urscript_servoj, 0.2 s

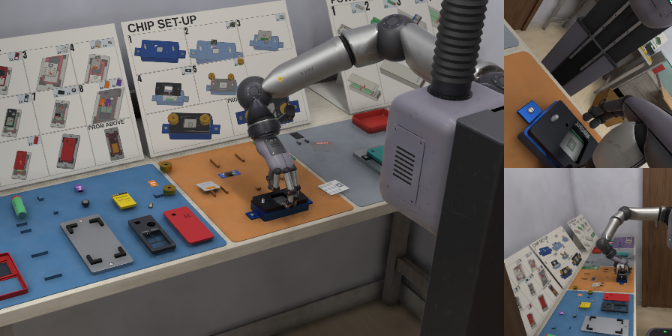R joints 99 9 62 82 140 80 62, 380 56 37, -1 0 -100, -100 10 1, 61, tips 13 2 105, 20 76 105, 5 76 105, -8 33 54. Torso joints 775. Base. Camera -739 948 872, 71 -52 -48, -57 -82 4
servoj([1.7351, 0.1578, 1.0787, 1.4278, 2.4473, 1.4016, 1.0792])
rq_move(61)
set_thumb([0.013, 0.002, 0.105])
set_index([0.020, 0.076, 0.105])
set_middle([0.005, 0.076, 0.105])
set_ring([-0.008, 0.033, 0.054])
set_torso([0.775])
set_base([0.000, 0.000, 0.0000])

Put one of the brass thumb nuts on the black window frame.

servoj([1.7632, 0.1671, 1.0945, 1.4407, 2.4639, 1.4233, 1.0920])
rq_move(60)
set_middle([0.005, 0.077, 0.105])
set_ring([-0.008, 0.034, 0.054])
set_base([0.000, 0.000, 0.0002])
